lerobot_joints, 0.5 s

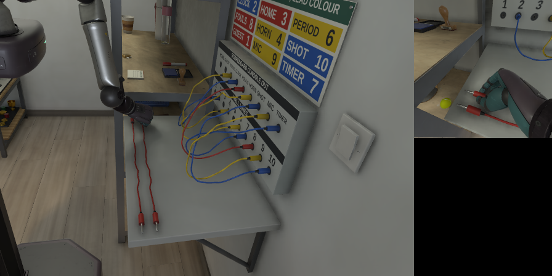R joints -57 93 -22 99 0 -57 80, 436 295 14, -1 57 -82, 100 0 0, 0, tips 16 36 124, 16 58 125, 6 44 66, -10 41 58, -21 40 53. Torso joints 947. Base. Camera 350 -807 607, 28 81 -51, 96 -25 13
{"j1.pos": -57.1, "j2.pos": 93.2, "j3.pos": -22.4, "j4.pos": 98.6, "j5.pos": -0.1, "j6.pos": -57.0, "j7.pos": 79.9, "grip.pos": 0, "thumb_x.pos": 15.8, "thumb_y.pos": 35.6, "thumb_z.pos": 123.8, "index_x.pos": 15.8, "index_y.pos": 58.2, "index_z.pos": 125.5, "middle_x.pos": 6.0, "middle_y.pos": 44.0, "middle_z.pos": 66.2, "ring_x.pos": -9.8, "ring_y.pos": 40.8, "ring_z.pos": 58.0, "little_x.pos": -21.5, "little_y.pos": 40.2, "little_z.pos": 53.0, "t1.pos": 947.4, "forward.pos": 0.0, "left.pos": 0.0, "turn_left.pos": 0.0}

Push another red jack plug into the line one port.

{"j1.pos": -55.9, "j2.pos": 76.5, "j3.pos": -23.4, "j4.pos": 113.2, "j5.pos": -9.9, "j6.pos": -51.4, "j7.pos": 86.6, "grip.pos": 0, "thumb_x.pos": 17.6, "thumb_y.pos": 49.6, "thumb_z.pos": 118.8, "index_x.pos": 18.8, "index_y.pos": 43.3, "index_z.pos": 119.5, "middle_x.pos": 6.0, "middle_y.pos": 45.1, "middle_z.pos": 62.1, "ring_x.pos": -10.2, "ring_y.pos": 43.0, "ring_z.pos": 55.4, "little_x.pos": -21.5, "little_y.pos": 41.2, "little_z.pos": 51.1, "t1.pos": 946.7, "forward.pos": 0.0, "left.pos": 0.0, "turn_left.pos": 0.0}
